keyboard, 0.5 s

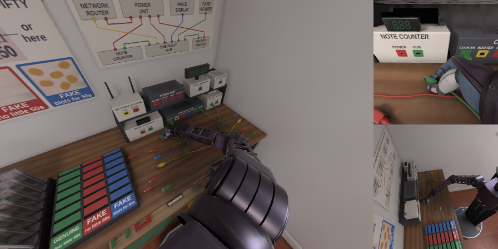R -149 611 503, -62 77 -15, -24 0 97, 7, tips 13 25 105, 13 53 105, 5 36 62, -8 34 56, -18 33 50. Base. Head -52 45. Camera 623, 0 71 71, 100 0 0

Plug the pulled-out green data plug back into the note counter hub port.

> x7 thumb 1 13 -4 index 2 -11 -3 middle 0 0 -2 ring 0 0 -2 little 0 0 -1
